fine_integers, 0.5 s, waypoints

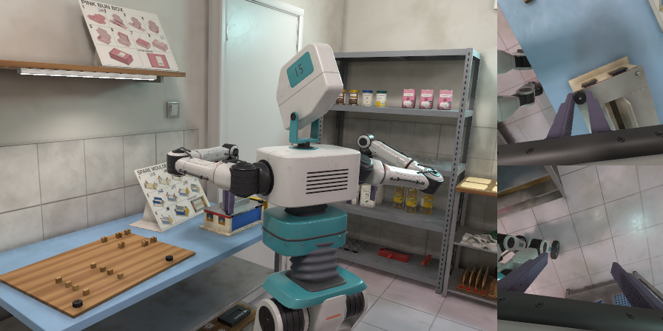R 220 -439 172, 0 0 -100, 0 -100 0, 128. L 474 84 115, 0 0 -100, 98 18 0, 24. Base. Camera -1027 819 635, 86 -47 -19, -48 -88 3
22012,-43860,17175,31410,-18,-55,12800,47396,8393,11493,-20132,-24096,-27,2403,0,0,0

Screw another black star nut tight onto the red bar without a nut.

21998,-43955,17128,31427,-33,12,12800,47407,8313,11543,-29852,-9803,-44,1274,27,-14,-2
